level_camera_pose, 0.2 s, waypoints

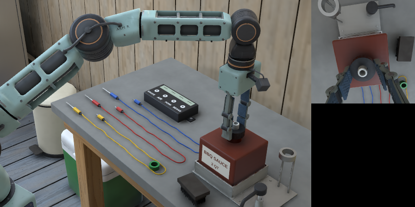R 203 718 1035, 0 100 1, -69 1 -73, 50. Base. Camera 879, 0 53 85, 100 0 0
R551679509500600501431501427050 B500500500

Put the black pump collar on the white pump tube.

R551679508500600501407500464045
